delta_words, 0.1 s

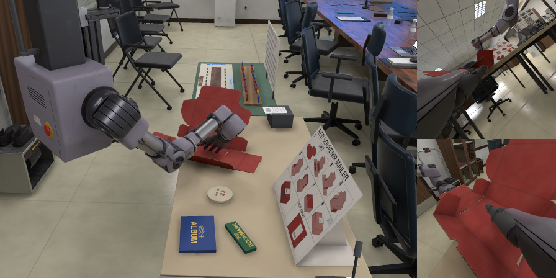R -17 851 1424, -55 80 -25, -8 25 97, 29, tips 56 104 74, 30 143 97, 5 153 102, -20 146 96, -45 124 83. L -306 959 1609, 59 78 -23, -72 63 29, 29, tips 56 -104 75, 30 -144 97, 5 -153 103, -20 -145 98, -44 -120 88. Base. Camera 1664, 1 47 88, 100 -1 0

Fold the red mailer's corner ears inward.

R left 8 down 13 near 12 tipnear 6 tipleft 2t500500500i500499501m500500500r503472522l500500500 L left 4 up 34 near 4 tipaway 1 tipleft 2t500500500i500501500m500499499r500500500l500498497
